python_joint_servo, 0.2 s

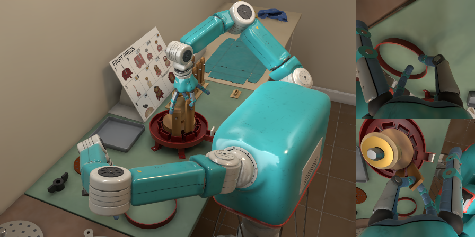R joints 134 32 -94 94 134 -88 -75, 351 -21 1004, -9 -18 -98, -90 43 0, 5, tips 0 -9 122, 82 0 119, 0 9 122, -77 0 121. L joints 95 87 -99 112 -61 77 68, 369 352 833, -29 -18 -94, 79 52 -34, 20, tips 0 17 123, 96 0 108, 0 -16 123, -93 0 111. Torso joints 316. Base. Camera -257 950 1760, 45 -67 -59, -83 -56 0
right.servo_j([2.334, 0.558, -1.639, 1.637, 2.336, -1.540, -1.304])
right.gripper.move(0.005)
right.move_thumb(0.000, -0.009, 0.122)
right.move_index(0.082, 0.000, 0.119)
right.move_middle(0.000, 0.009, 0.122)
right.move_ring(-0.077, 0.000, 0.121)
left.servo_j([1.654, 1.518, -1.733, 1.946, -1.063, 1.339, 1.184])
left.gripper.move(0.020)
left.move_thumb(0.000, 0.017, 0.123)
left.move_index(0.096, 0.000, 0.108)
left.move_middle(0.000, -0.016, 0.123)
left.move_ring(-0.093, 0.000, 0.111)
torso.move(0.316)
base.move(0.000, 0.000, 0.000)

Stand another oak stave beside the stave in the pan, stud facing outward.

right.servo_j([2.321, 0.555, -1.640, 1.628, 2.338, -1.537, -1.305])
right.gripper.move(0.000)
right.move_thumb(0.000, 0.022, 0.094)
right.move_index(0.085, 0.000, 0.118)
right.move_middle(0.000, -0.032, 0.077)
left.servo_j([1.654, 1.517, -1.733, 1.945, -1.062, 1.339, 1.183])
left.move_index(0.097, 0.000, 0.108)
left.move_middle(0.000, -0.017, 0.123)
left.move_ring(-0.097, 0.000, 0.108)
